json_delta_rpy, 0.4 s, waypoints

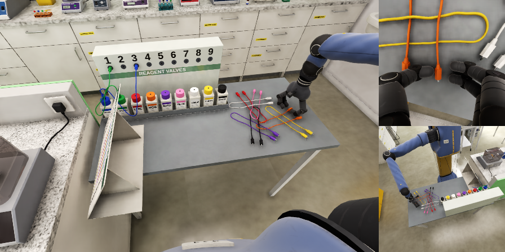R 676 -726 802, 0 0 -100, 97 25 0, 30, tips 0 -27 158, 15 25 160, -15 25 160. Base. Camera 130 -29 1509, 62 -16 -77, -25 -97 -1

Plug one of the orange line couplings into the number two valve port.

{"arm": {"position": {"x": -1.7, "y": 5.1, "z": -0.9}, "rotation": {"roll": 0.1, "pitch": 0.0, "yaw": 4.0}, "thumb": {"thumb_x": 0.0, "thumb_y": 0.0, "thumb_z": 0.1}, "index": {"index_x": 0.0, "index_y": 0.2, "index_z": 0.5}, "middle": {"middle_x": 0.0, "middle_y": -0.6, "middle_z": 0.6}}, "base": {"forward": 0.0, "left": 0.1, "turn_left": 0.0}}
